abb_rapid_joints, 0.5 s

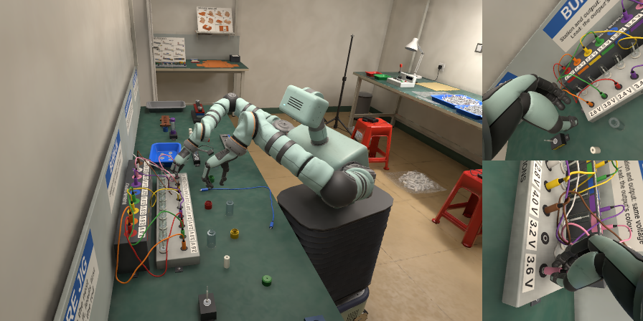R joints 114 94 -93 117 79 -59 40, 610 -320 65, 20 -35 -91, 86 50 -1, 4, tips 12 30 104, 21 47 105, 5 46 105. L joints 126 63 -65 96 116 -109 92, 616 119 252, 0 0 -100, -100 8 0, 21, tips 13 -22 105, 20 -56 106, 5 -56 105. Torso joints 72. Base. Camera 946 884 747, -42 -79 -45, -89 45 5
T_ROB_R: MoveAbsJ [113.8,94.5,-93.0,117.3,79.3,-58.6,40.0], vmax, fine, tool0;
T_ROB_R: g_MoveTo 3.6;
T_ROB_R: Set_thumb [12.3,30.1,103.6];
T_ROB_R: Set_index [20.5,47.0,105.0];
T_ROB_R: Set_middle [4.6,45.5,105.3];
T_ROB_L: MoveAbsJ [125.7,63.0,-64.9,96.5,115.8,-108.6,92.4], vmax, fine, tool0;
T_ROB_L: g_MoveTo 21.1;
T_ROB_L: Set_thumb [12.7,-22.4,104.8];
T_ROB_L: Set_index [20.1,-56.3,105.6];
T_ROB_L: Set_middle [4.9,-55.9,105.0];
Set_torso [72.1];
Set_base [0.0,0.0,0.0];

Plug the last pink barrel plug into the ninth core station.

T_ROB_R: MoveAbsJ [112.4,96.2,-94.5,122.5,65.1,-57.0,49.5], vmax, fine, tool0;
T_ROB_R: g_MoveTo 0.0;
T_ROB_R: Set_thumb [16.1,44.1,98.8];
T_ROB_R: Set_index [18.1,37.3,101.3];
T_ROB_R: Set_middle [4.5,40.3,103.1];
T_ROB_L: MoveAbsJ [125.9,62.8,-64.9,96.3,115.8,-108.7,92.4], vmax, fine, tool0;
T_ROB_L: Set_thumb [12.9,-22.4,104.8];
T_ROB_L: Set_index [20.1,-56.4,105.6];
T_ROB_L: Set_middle [4.9,-56.0,105.0];
Set_base [-0.1,0.0,0.0];
